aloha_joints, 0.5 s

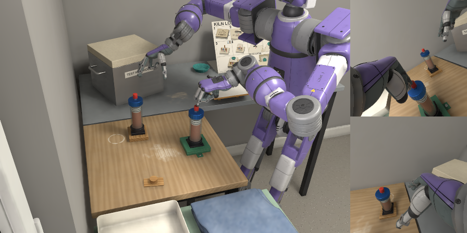R joints 83 97 -83 136 38 -60 119, 401 -357 231, 39 31 -87, 62 -78 -1, 96, tips 15 -9 124, 24 103 125, 7 102 125, -10 40 66. L joints 77 22 -90 133 10 -86 83, 362 -93 202, 27 -23 -93, -86 38 -35, 0, tips 21 -44 80, 17 -51 126, 6 -43 74, -10 -40 66. Torso joints 518. Base. Camera 1072 714 818, -50 -68 -53, -81 59 0
[1.342, 0.387, -1.566, 2.320, 0.175, -1.503, 1.451, 0.00, 0.021, -0.044, 0.080, 0.017, -0.051, 0.126, 0.006, -0.043, 0.074, -0.010, -0.040, 0.066, 1.447, 1.686, -1.454, 2.375, 0.655, -1.049, 2.072, 1.00, 0.015, -0.009, 0.124, 0.024, 0.103, 0.125, 0.007, 0.102, 0.125, -0.010, 0.040, 0.066, 0.518, 0.000, 0.000, 0.000]

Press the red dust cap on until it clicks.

[1.385, 0.408, -1.495, 2.345, 0.290, -1.525, 1.412, 0.00, 0.021, -0.044, 0.080, 0.018, -0.045, 0.124, 0.006, -0.043, 0.074, -0.010, -0.040, 0.066, 1.449, 1.688, -1.451, 2.378, 0.657, -1.051, 2.071, 1.00, 0.015, -0.009, 0.124, 0.024, 0.102, 0.125, 0.007, 0.102, 0.125, -0.010, 0.040, 0.066, 0.518, 0.000, 0.000, 0.000]
